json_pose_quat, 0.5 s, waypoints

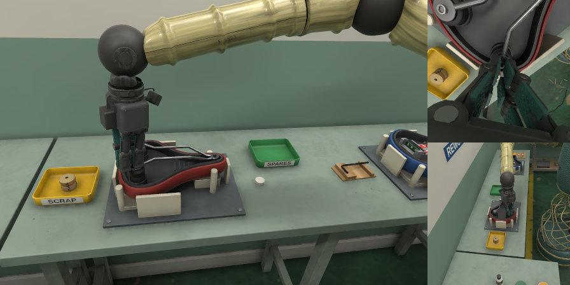R 604 390 123, -3 7 -100, -94 -34 0, 8. Camera 87 383 511, 78 -27 -56, -30 -95 5
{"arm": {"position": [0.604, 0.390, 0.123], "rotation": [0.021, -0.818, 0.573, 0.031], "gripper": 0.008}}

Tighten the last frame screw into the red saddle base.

{"arm": {"position": [0.598, 0.384, 0.125], "rotation": [0.012, -0.954, 0.297, 0.034], "gripper": 0.018}}
